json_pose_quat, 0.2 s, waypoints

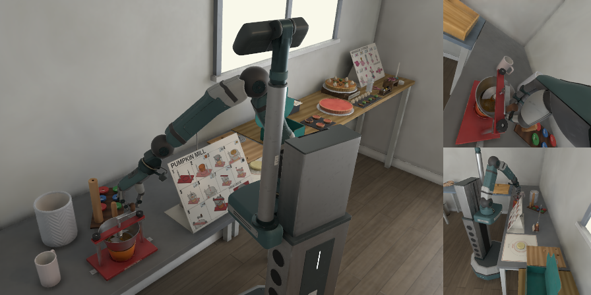R 227 517 188, 0 0 -100, 34 94 0, 12, tips 15 32 124, 24 60 126, 7 57 125. Base. Camera -878 866 1039, 74 -47 -48, -53 -85 2
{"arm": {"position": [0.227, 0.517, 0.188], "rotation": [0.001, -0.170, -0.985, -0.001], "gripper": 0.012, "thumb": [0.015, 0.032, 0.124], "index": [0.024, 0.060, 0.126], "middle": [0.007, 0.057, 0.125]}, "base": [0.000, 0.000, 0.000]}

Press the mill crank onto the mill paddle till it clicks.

{"arm": {"position": [0.224, 0.519, 0.194], "rotation": [0.000, -0.166, -0.986, -0.001], "gripper": 0.000, "thumb": [0.015, 0.040, 0.122], "index": [0.023, 0.055, 0.124], "middle": [0.006, 0.055, 0.124]}}
